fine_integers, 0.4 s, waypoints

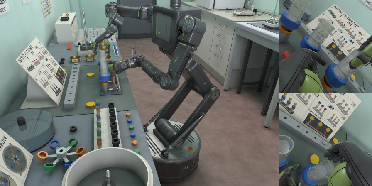R 430 -188 945, 0 0 -100, 94 -34 0, 71, tips 15 4 124, 21 89 125, 4 89 126, -12 89 122, -27 91 108. L 410 -167 864, 62 -76 -22, -78 -63 0, 46, tips 15 -5 124, 15 -88 125, 6 -44 74, -10 -41 65, -21 -38 59. Base. Camera 822 1194 1409, -38 -80 -47, -90 43 1
42954,-18829,94484,25722,18000,-51,7063,1468,360,12399,2059,8905,12521,426,8940,12555,-1238,8930,12187,-2736,9132,10847,41016,-16699,86352,19013,-8997,15189,4612,1504,-484,12406,1525,-8821,12538,624,-4372,7397,-963,-4072,6545,-2150,-3850,5924,0,0,0

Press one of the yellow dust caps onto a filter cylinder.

44845,-19791,98634,19582,24558,35,7060,1496,302,12381,2055,8888,12522,426,8922,12553,-1236,8949,12186,-2731,9219,10834,37171,-11820,87707,19061,-8985,15249,4609,1500,-502,12408,1497,-8907,12557,625,-4308,7387,-965,-3993,6569,-2144,-3829,5934,41,35,2
